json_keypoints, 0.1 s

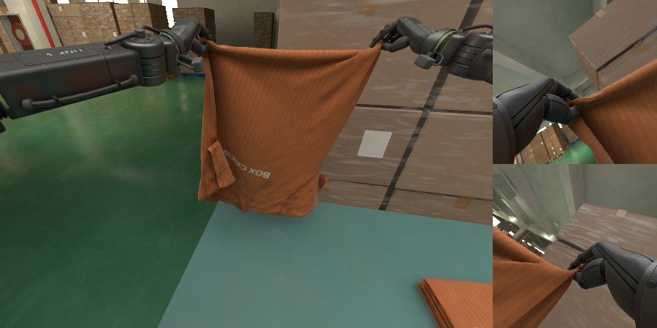R 734 -361 638, 81 36 -46, 45 12 89, 0, tips 7 44 100, 19 44 105, 0 50 107, -10 40 103, -23 42 92. L 734 58 634, 81 -36 -47, -45 12 -88, 0, tips 14 -43 100, 20 -53 107, 3 -49 105, -11 -43 102, -23 -44 92. Base. Head -3 32. Camera 145 -6 672, 85 -4 -53, -5 -100 0
{"right": {"points": [636.8, -404.6, 692.9, 729.6, -362.5, 628.7, 738.6, -360.0, 646.4], "thumb": [6.9, 43.8, 99.8], "index": [18.9, 44.5, 104.9], "middle": [0.1, 50.0, 106.9], "ring": [-10.3, 39.8, 102.5], "little": [-23.0, 41.8, 92.0]}, "left": {"points": [637.5, 102.2, 690.4, 729.6, 59.7, 625.6, 738.7, 57.3, 643.2], "thumb": [13.9, -43.3, 100.3], "index": [19.6, -52.7, 106.8], "middle": [3.0, -48.9, 105.0], "ring": [-10.7, -43.0, 102.2], "little": [-23.0, -44.5, 92.0]}, "base": [0.0, 0.0, 0.000], "head": [-0.052, 0.557]}

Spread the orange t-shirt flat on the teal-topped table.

{"right": {"points": [635.9, -405.0, 667.9, 728.7, -362.8, 603.7, 737.6, -360.3, 621.4], "thumb": [17.3, 67.7, 83.8], "index": [15.9, 26.2, 95.4], "middle": [3.7, 35.7, 99.4], "little": [-22.9, 41.7, 92.0]}, "left": {"points": [637.3, 102.0, 665.7, 729.4, 59.6, 600.8, 738.5, 57.1, 618.5], "thumb": [17.2, -66.4, 85.1], "index": [16.6, -26.7, 95.4], "middle": [4.0, -39.8, 100.6], "little": [-22.9, -44.4, 92.0]}}
